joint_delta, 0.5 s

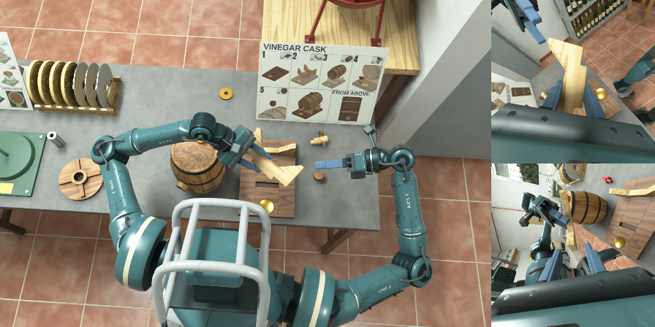R joints 58 50 -35 96 -45 88 12, 420 -152 318, -25 90 -35, 45 -22 -87, 43. L joints 74 43 -58 117 -74 64 -59, 391 9 280, 0 -79 -61, -77 39 -51, 39. Torso joints 417. Base. Camera -23 -76 1377, 34 11 -93, 31 -95 0

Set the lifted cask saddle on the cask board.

R466494485598464407535500 L500500500500500500500490 B500500500
